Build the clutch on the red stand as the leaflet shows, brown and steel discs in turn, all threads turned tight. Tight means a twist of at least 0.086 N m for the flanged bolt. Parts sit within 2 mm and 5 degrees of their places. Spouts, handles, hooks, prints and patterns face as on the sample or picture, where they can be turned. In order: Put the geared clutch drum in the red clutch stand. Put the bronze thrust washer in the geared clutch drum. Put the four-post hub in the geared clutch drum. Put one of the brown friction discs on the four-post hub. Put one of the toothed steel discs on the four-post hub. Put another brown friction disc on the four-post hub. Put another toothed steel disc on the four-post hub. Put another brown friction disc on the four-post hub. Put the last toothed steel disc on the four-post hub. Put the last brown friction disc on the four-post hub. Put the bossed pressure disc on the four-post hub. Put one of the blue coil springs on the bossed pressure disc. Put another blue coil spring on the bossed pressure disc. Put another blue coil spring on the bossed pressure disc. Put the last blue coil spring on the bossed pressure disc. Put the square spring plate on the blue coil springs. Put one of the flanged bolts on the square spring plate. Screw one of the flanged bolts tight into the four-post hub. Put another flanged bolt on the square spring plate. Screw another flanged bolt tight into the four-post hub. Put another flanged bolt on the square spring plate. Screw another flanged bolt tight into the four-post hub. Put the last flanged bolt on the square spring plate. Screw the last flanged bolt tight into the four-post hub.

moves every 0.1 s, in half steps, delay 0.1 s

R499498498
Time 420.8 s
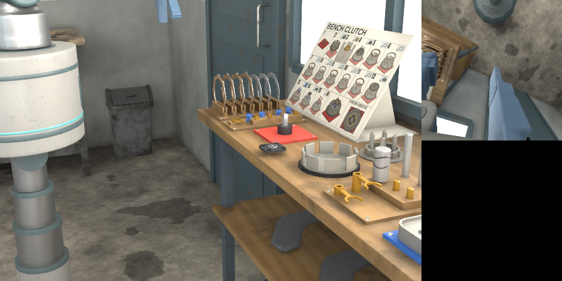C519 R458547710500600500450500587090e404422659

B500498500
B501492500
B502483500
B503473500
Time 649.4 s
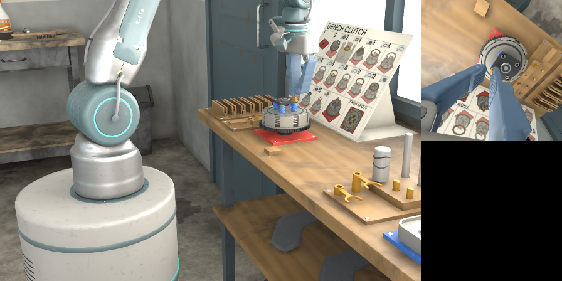C519 R553585594500600502431499573013e478483548

R501498502500384500500
R499498503500384500500
R497498504500384500500
R495498504500384500500
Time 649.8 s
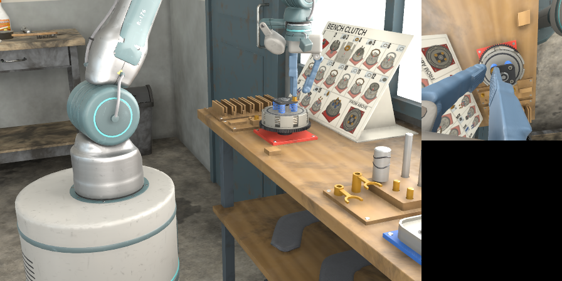C519 R554585595499600502400499498013e479483549

R495498503500384500500
R494496501500384500500
R496496500500384500500
R496496500500384500500
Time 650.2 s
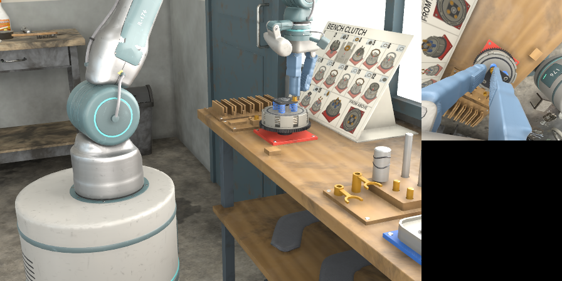C519 R553585596498600501434499425013e480483549

R496500500500384500500
R496506500500382500500
R495510498500398500500
R497510499500478500500
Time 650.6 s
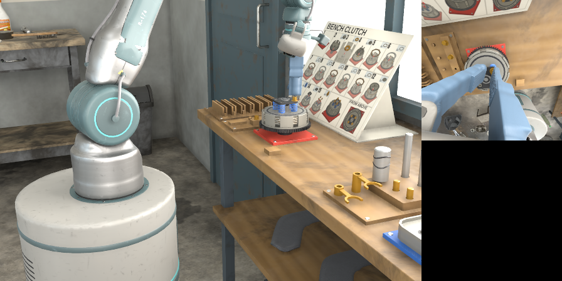C519 R553586596498600499511499401013e480484550

R500506500500568500500
R502508499500616500500
R501508497500626500500
R501508497500628500500
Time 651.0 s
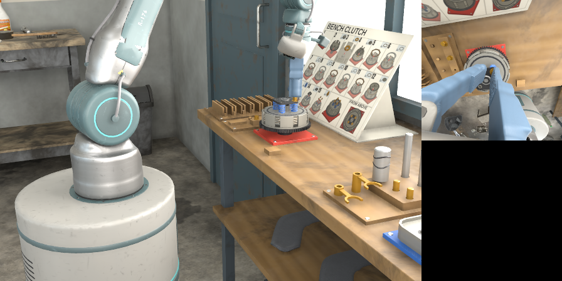C519 R553586596498600500468499405013e480484550

R501508497500628500500
R500508496500628500500
R500508496500628500500
R499508494500628500500
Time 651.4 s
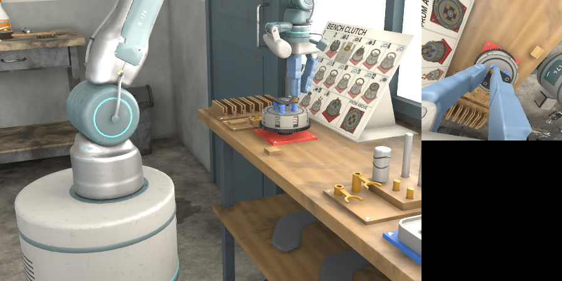C519 R554586595499600501406499465013e480484549

R497506495500618500500
R496498495500578500500
R495490498502534504500
R491490504509508523500
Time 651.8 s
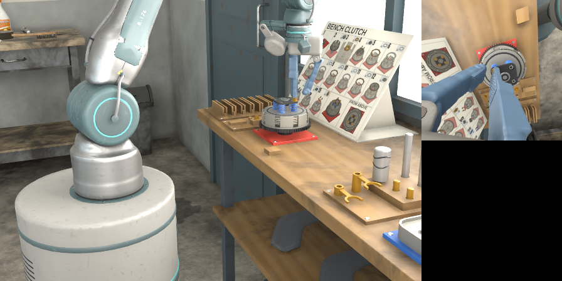C519 R554586595499600501405499531013e480483549

R488492508514500544500
R488498512519500558500
R488500512518500556500
R490498507513500536500
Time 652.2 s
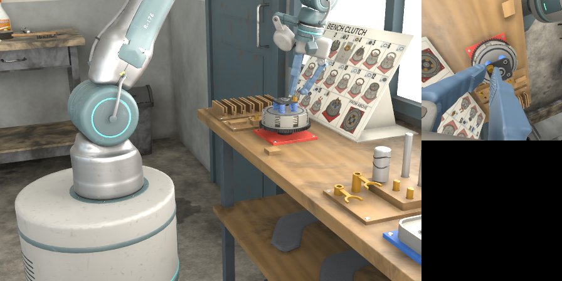C519 R552585597470595512410468530013e494491551

R494498501505500515500
hold
hold
R496500500500484500500
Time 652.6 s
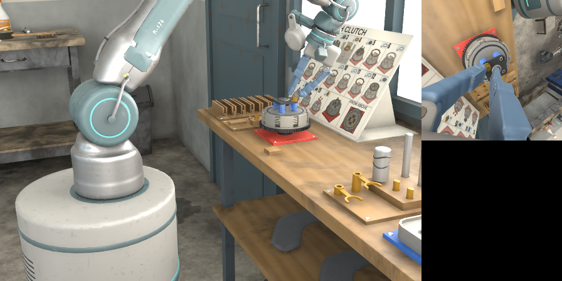C519 R551585597459590515414457528013e496493551

R493500499499466498500
R492500497499456498500
R492500497499458498500
R494506496500470500500
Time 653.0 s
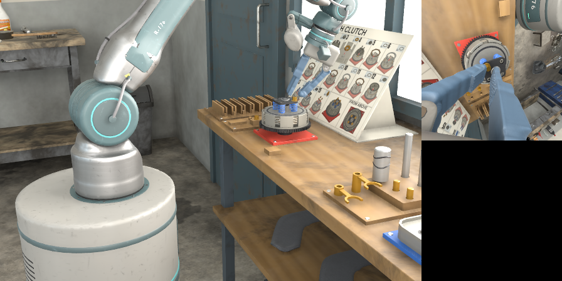C519 R550586597458590505410457507013e497495554

R495510498500482500500
R497512499
R499510498
R499506498
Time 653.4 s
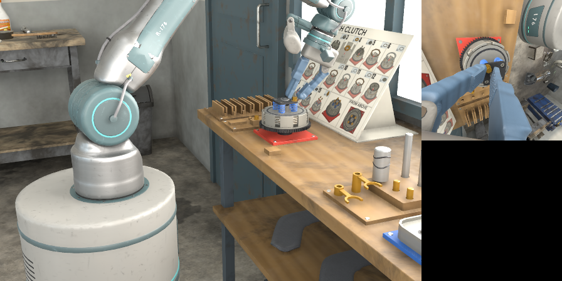C519 R550588597457591500410458497013e498496556

hold
hold
R497500499500500500487
hold
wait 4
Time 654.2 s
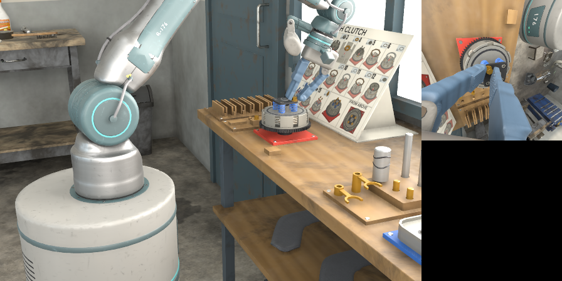C519 R550588597457590501410457497011e498496556

hold
hold
hold
hold
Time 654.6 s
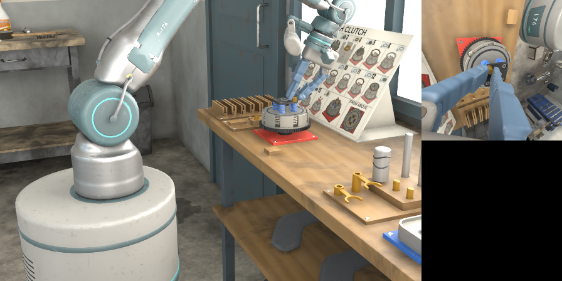C519 R550588597457590501410457497008e498496556

R500504500499526498500
R501508502499552498500
R504510503500568500500
R504510505500574500500
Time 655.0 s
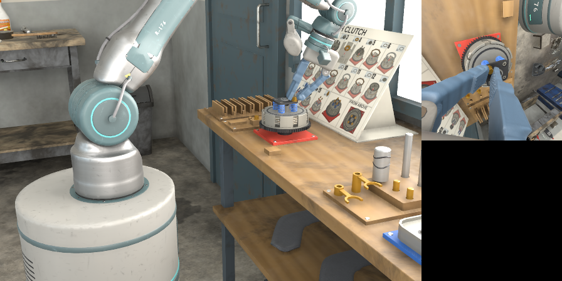C519 R551589597459590512412457522008e497494552

R506510504500578500500
R506510504499580498500
R507510501499580498500
R507510501500578500500
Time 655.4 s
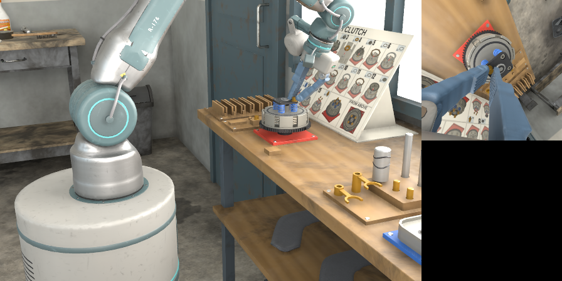C519 R553588598471590532436457564008e492489546

R506510499500570500500
R504510498500556500500
R501510497499534498500
hold
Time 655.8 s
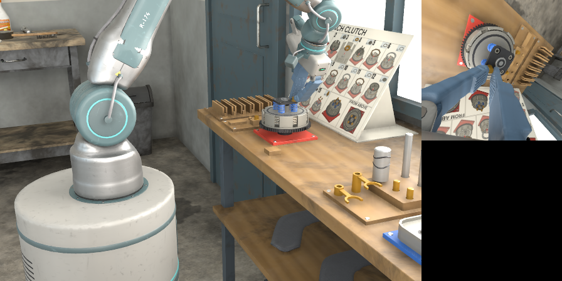C519 R554588598485590541465456583008e486485542

hold
hold
R498504496500500500507
R499500498
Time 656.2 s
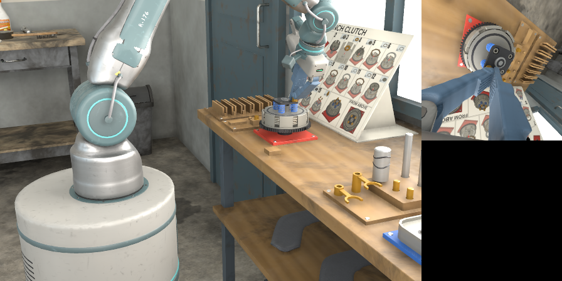C519 R554589598485590541466457583000e486485542

R497496499
R497490499
R496492495497494499500
R497484495500484500500
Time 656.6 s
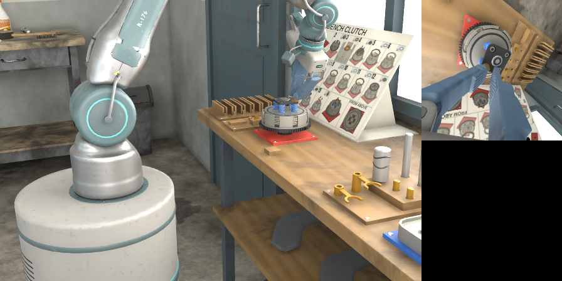C519 R554587598485590540465457583013e485484542

R493482499500456500500
R488486499500426500500
R487498500500406500500
R486500498500402500500
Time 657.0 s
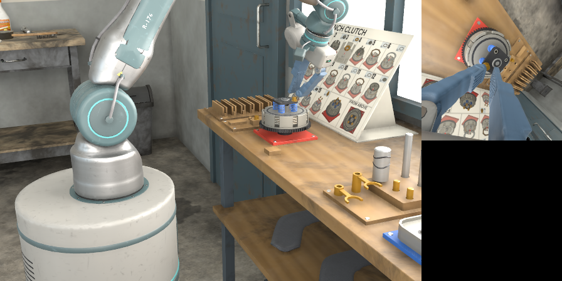C519 R552584598469590530432457559013e491488546

R488502499498416501500
R492500497498440501500
R496500497500468500500
hold
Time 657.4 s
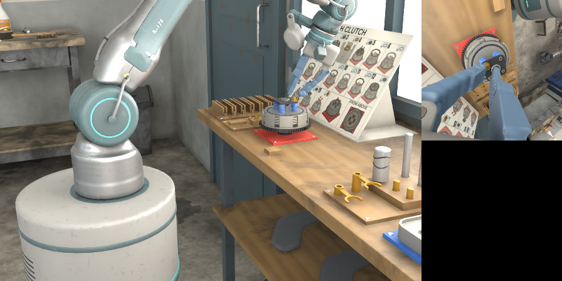C519 R551585597459590512413457523013e496493552

R497498499
hold
R498498501500504500500
R501500502500520500500
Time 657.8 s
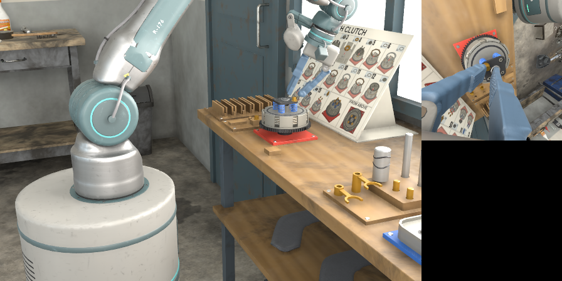C519 R551585598459590513413457523013e496493552

R503502501500538500500
R502506499500542500500
R500510500502534499500
R500512500502520499500
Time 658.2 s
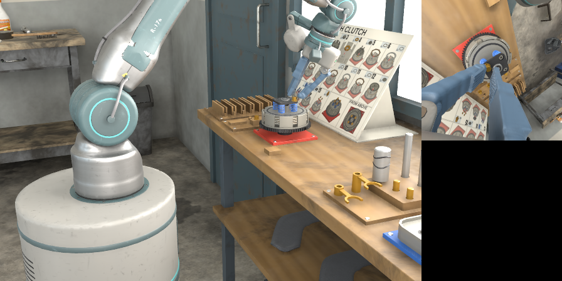C519 R551587598463590523421457544013e494491549

R499512498
hold
hold
hold
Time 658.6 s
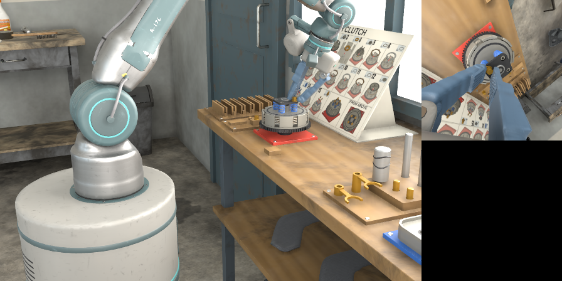C519 R552589598464590524423457547013e495491548

R500498500500500500487
hold
hold
R497498499
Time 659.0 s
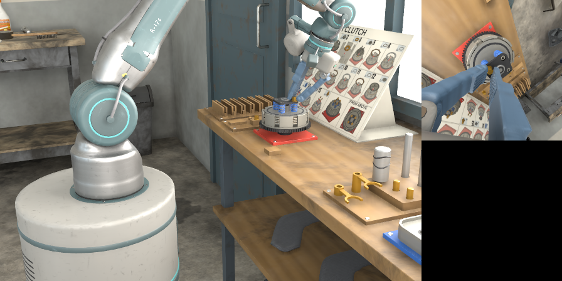C519 R552589598464590524423457547009e495491548

hold
hold
R502504499499522498500
R504508500499544498500
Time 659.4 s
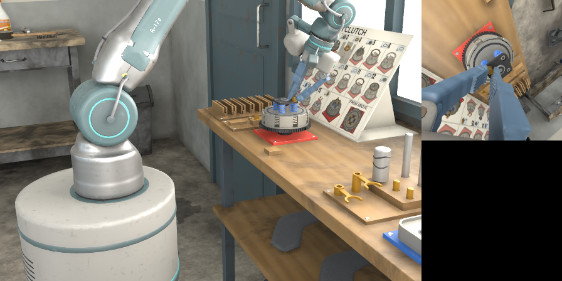C519 R552589598465590526425457550008e494491548

R506510499500560500500
R506510499500568500500
R505512497500572500500
R505512497500572500500
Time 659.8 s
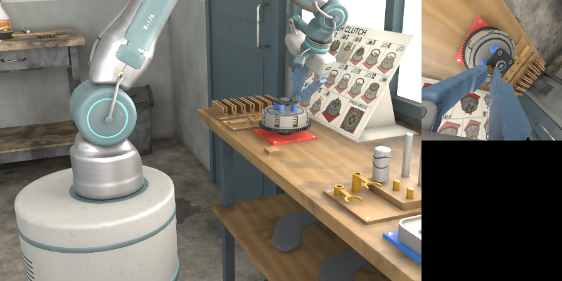C519 R553588598480590539454456577009e488486543

R505512496498570501500
R505512496498570501500
R504512494498570501500
R504510494498568501500
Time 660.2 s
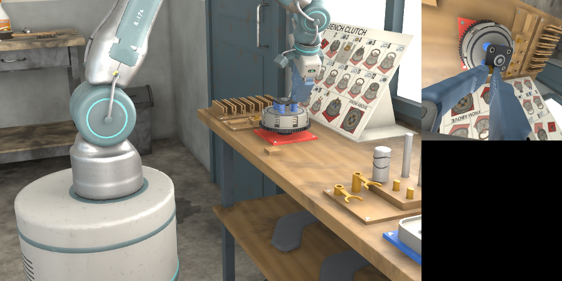C519 R555589597499590544497456590000e480481540

R502510495497558499500
R499508494499546498500
R497506495499528498500
hold
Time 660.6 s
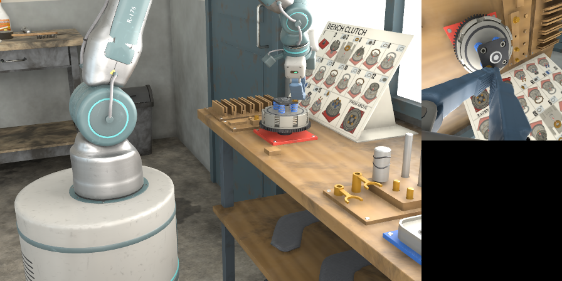C519 R556589596514590541526456586000e474479539

hold
hold
R496504497498500501510
R496502497498500501507
R496498497
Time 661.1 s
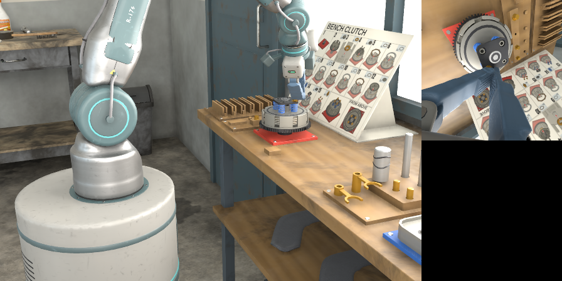C519 R556588597514590541527457586000e473479539

R495496498500498500500
R494496496499494503500
R495484498500486500500
R494482501499460498500
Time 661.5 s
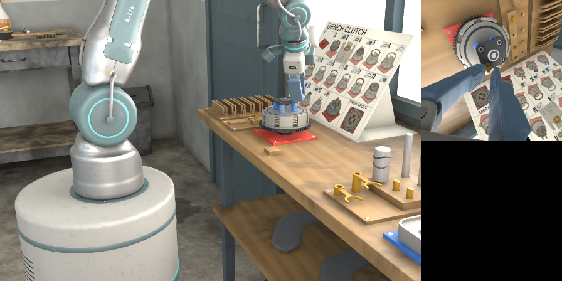C519 R556586596512590541524457587013e472478538

R488486503500432500500
R487496504498410501500
R487498504500400500500
R486498502501396502500
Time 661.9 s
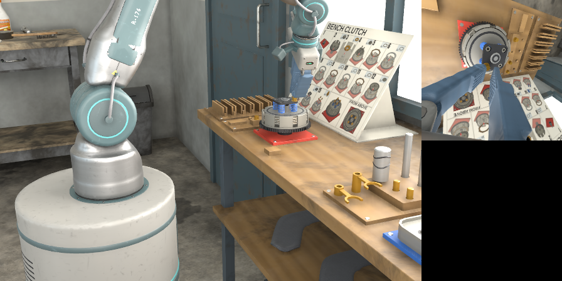C519 R553584597488591541472457586013e482483541

R487498502501394502500
R487500502500396500500
R488502499500402500500
R490502498500422500500
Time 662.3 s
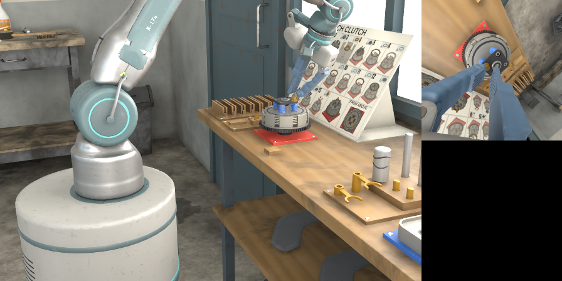C519 R551585598464590522421457545013e494491548

R495502498500444500500
R495500498500470500500
hold
hold
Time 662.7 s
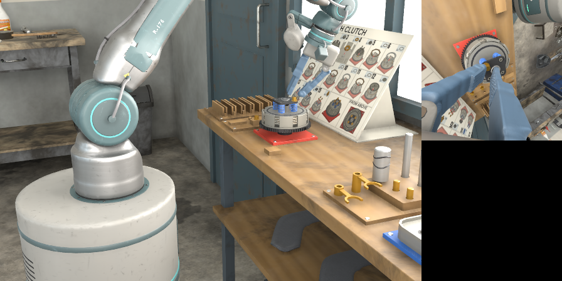C519 R551585597459590512413457522013e496493552

hold
R501498502502522499500
R504500503502540499500
R502504499502544499500
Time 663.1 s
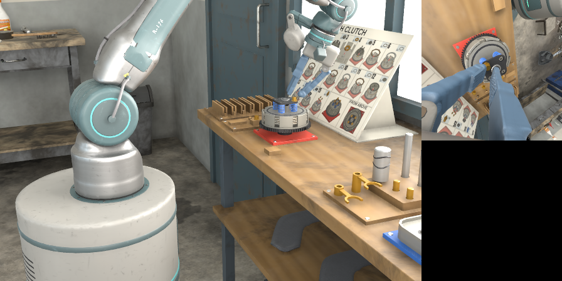C519 R551585598461590518416457534013e495492550

R502510499500534500500
R500514500500518500500
R500514500
hold
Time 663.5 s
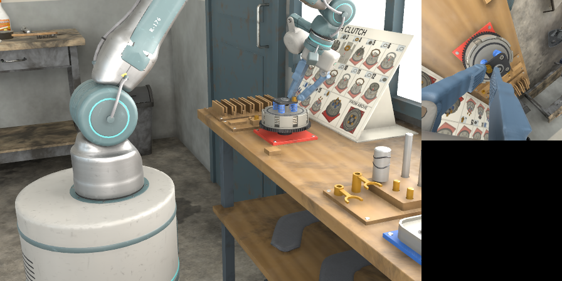C519 R552588598464590524423457547013e495491548

hold
hold
R497500499499500498487
hold
hold
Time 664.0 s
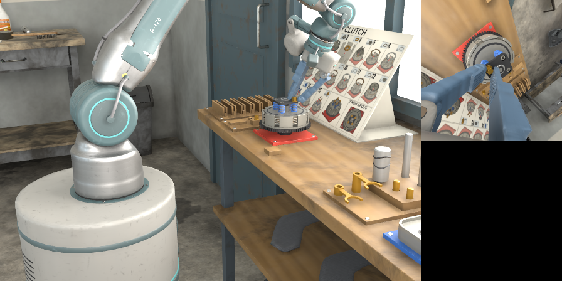C519 R552589598465591524423458547010e494491548

R499498498
hold
hold
R502504499500522500500
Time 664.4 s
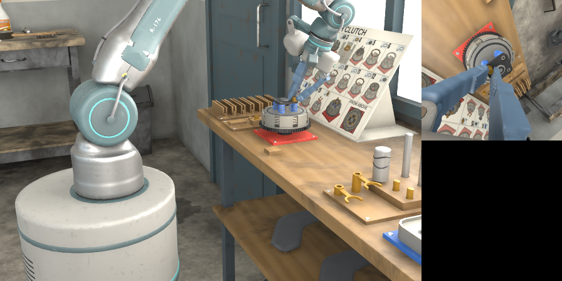C519 R552589598465590524423457547008e495491548

R504510500500544500500
R506512499502560499500
R506512499500568500500
R505512497500572500500
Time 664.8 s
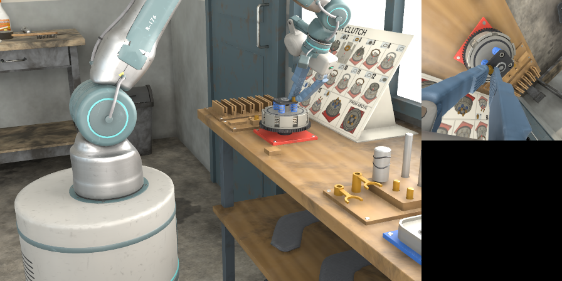C519 R553589598475590536444457571009e490487544

R505512497498572501500
R505512496498572501500
R505512496500570500500
R504512494500570500500
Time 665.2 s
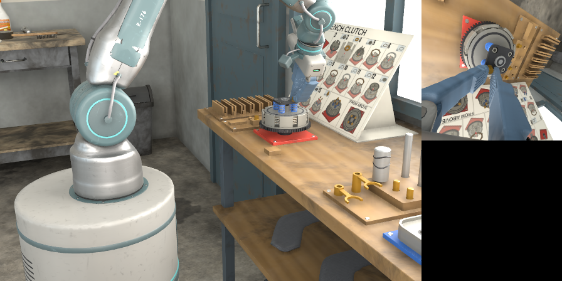C519 R555589597494590544486456589008e482482541

R502512495498568501500
R502512495498558501500
R500512496498548501500
R498512496498530501500
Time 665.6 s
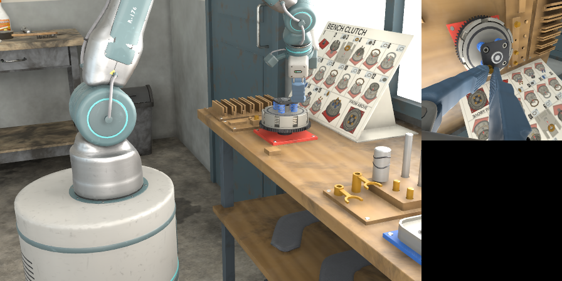C519 R556589596511590543522456587008e475479539

hold
hold
R497512499498516501500
R496512497498528501500
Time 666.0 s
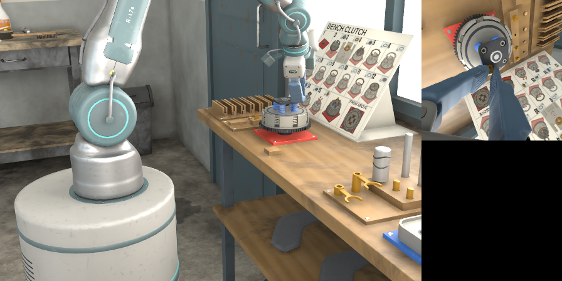C519 R556589596515590542528456585008e473479539

R496512497498532501500
R496512497498528501500
R496512500498518501500
hold
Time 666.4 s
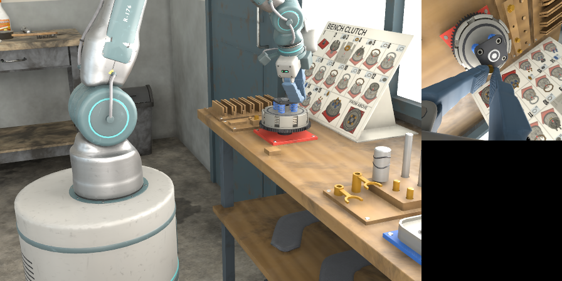C519 R556589595522590538543456579008e470478538

hold
R496510500498502501510
R496508500498502501505
R496504500
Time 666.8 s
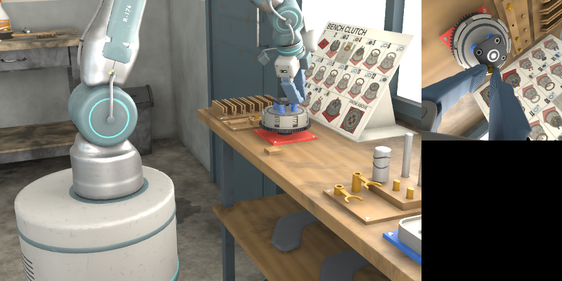C519 R556588596522590538544456578015e470478538

R495502498
R495498498
R495492498
R497482499
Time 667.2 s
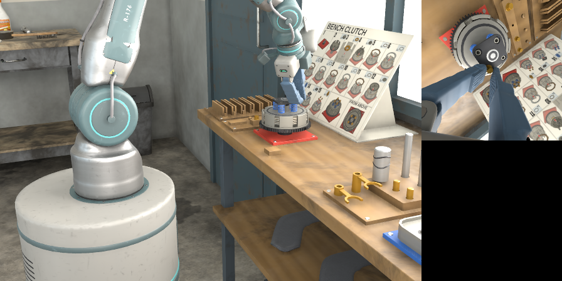C519 R556588596522590537544457579013e470477538

R497474499500498500500
R496476502500484500500
R495484503499466498500
R493492503500438500500
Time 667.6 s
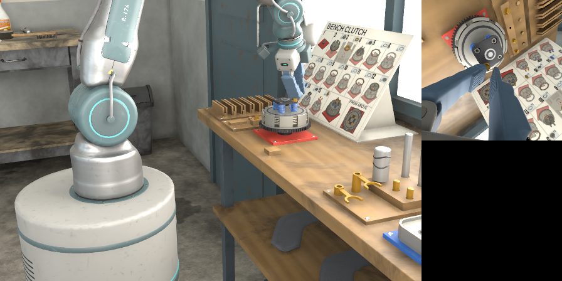C519 R555584596518590539535457583013e469477538

R489496505500414500500
R488500508500398500500
R486500507500392500500
R487500504501392502500
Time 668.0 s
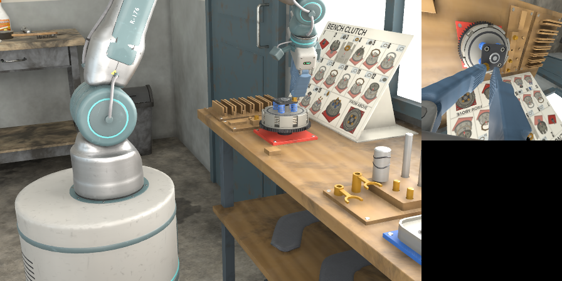C519 R553584598490590541475457587013e481482541

R487500502501392502500
R488500499500394500500
R488500499499398498500
R490502498500418500500
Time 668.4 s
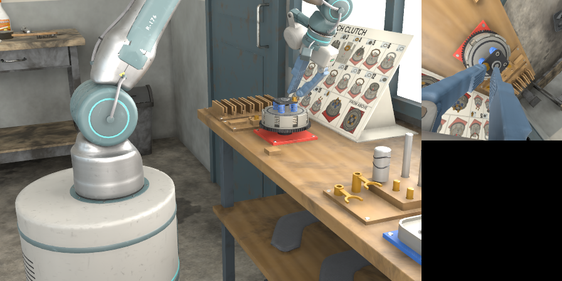C519 R551584598464591523422457546013e493490548

R493502499500442500500
R496500497500470500500
R497498499
R497498499500498500500
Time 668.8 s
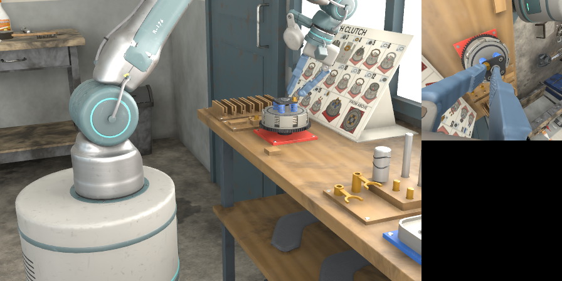C519 R551585597459590513413457523013e496493551

hold
hold
R489486510499488498500
R477476522499474498500
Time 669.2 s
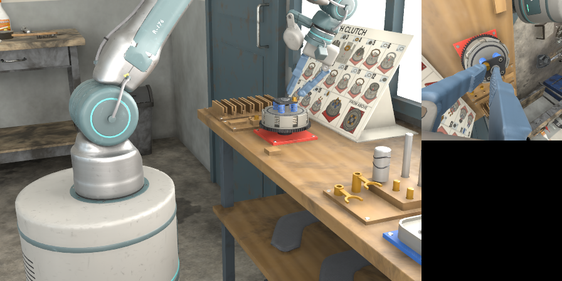C519 R550584598459591511412458520013e496493552

R460474537500454496500
R452486543500438496500
R450498548500424496500
R452512547498416496500
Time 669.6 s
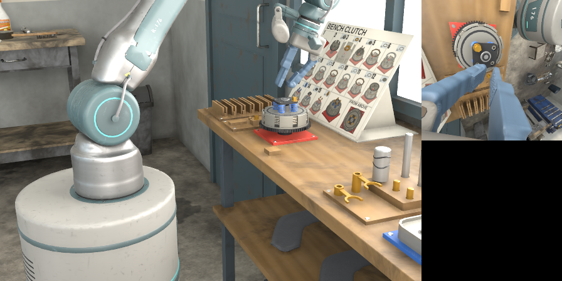C519 R542581607461592495410461483013e491493560

R454524542499414498500
R458532538501414497500
R465542532504414498500
R470552530504416498500
